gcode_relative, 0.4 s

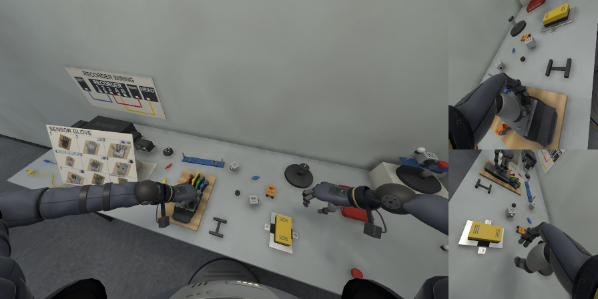R 340 -329 143, 0 0 -100, 64 77 -1, 30, tips 15 24 125, 24 70 125, 7 70 125, -10 40 66, -21 39 60. L 379 140 69, 1 0 -100, -50 87 0, 18, tips 15 -30 124, 24 -62 125, 6 -63 125, -10 -43 56, -22 -42 51. Base. Head 0 48. Camera 128 0 690, 67 0 -74, 0 -100 0

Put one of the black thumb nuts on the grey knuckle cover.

T1 G91 G1 X0.0 Y0.0 Z0.0 A0.0 B0.0 C0.0 S30.4
T2 G91 G1 X0.2 Y0.6 Z-0.8 A0.2 B-0.1 C-24.9 S2.9
